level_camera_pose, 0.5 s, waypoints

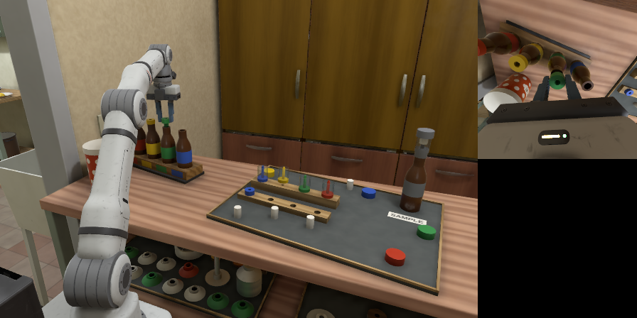R -271 320 1179, -1 100 0, 99 1 -14, 31. Base. Camera 1662, 0 38 93, 100 1 0
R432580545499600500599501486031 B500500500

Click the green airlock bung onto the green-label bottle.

R432584545499600500599501486000
